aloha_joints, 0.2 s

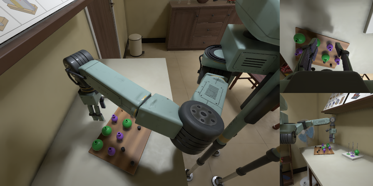R joints -79 103 80 97 75 98 149, 672 242 121, 1 0 -100, 17 -98 0, 55. Torso joints 600. Base. Camera 392 511 583, 22 -65 -72, -96 -28 -4
[-1.379, 1.805, 1.397, 1.701, 1.314, 1.703, 2.605, 0.46, 0.600, 0.000, 0.000, 0.000]

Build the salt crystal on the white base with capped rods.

[-1.460, 1.771, 1.416, 1.729, 1.348, 1.690, 2.669, 0.46, 0.600, 0.000, 0.000, 0.000]
